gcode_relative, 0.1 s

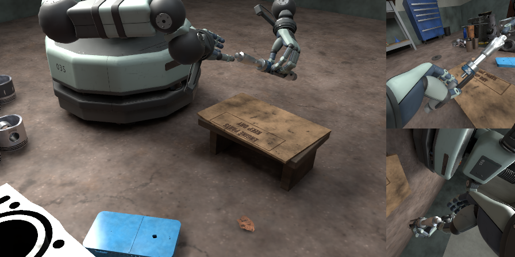R 489 -104 312, 31 86 -42, -92 38 10, 42, tips 12 12 104, 18 67 105, 3 67 106, -10 67 102. L 543 64 237, -12 -61 -79, -94 32 -11, 12, tips 13 -25 104, 18 -47 105, 4 -52 104, -10 -51 102. Camera 970 -806 624, -54 66 -53, 77 64 0

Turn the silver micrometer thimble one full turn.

T1 G91 G1 X-2.8 Y-12.4 Z1.7 A-3.3 B-5.0 C3.8 S47.4
T2 G91 G1 X1.8 Y-4.7 Z-2.3 A1.3 B1.4 C4.0 S0.0
